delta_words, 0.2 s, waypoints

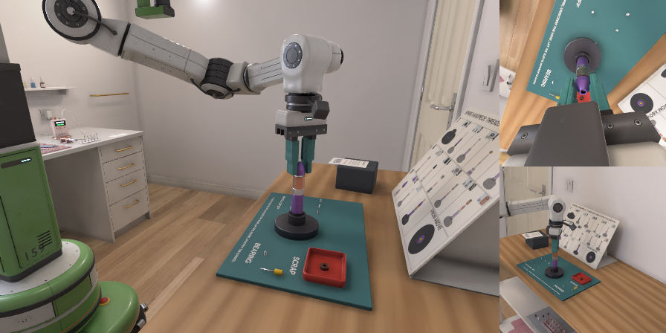R 105 184 588, 0 100 0, 93 0 38, 25. Base. Camera 340, 0 29 96, 100 0 0

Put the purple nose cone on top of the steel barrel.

R down 1 cw 2 close 25 B500500500
